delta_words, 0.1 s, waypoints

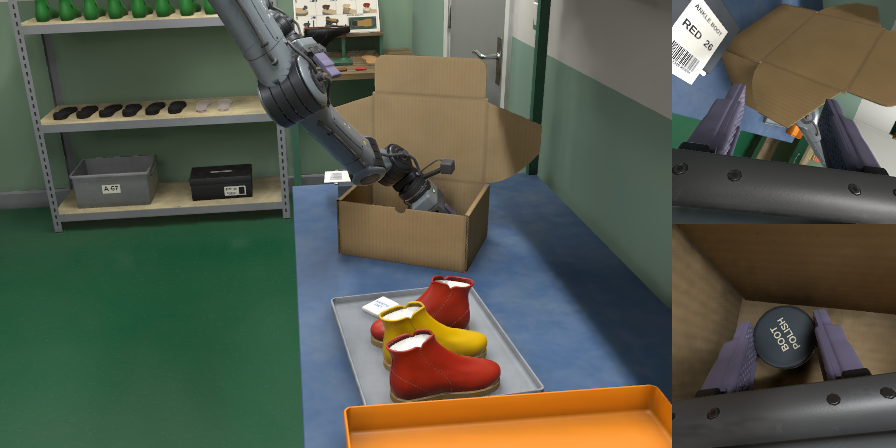R 238 629 1398, 69 72 -8, -12 0 -99, 52. L -32 372 1685, 58 53 -62, 36 -85 -39, 68. Base. Camera 653, -1 39 92, 100 4 0

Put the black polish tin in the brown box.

R away 1 tipaway 0 open 10 L down 1 tipaway 0 B500501500
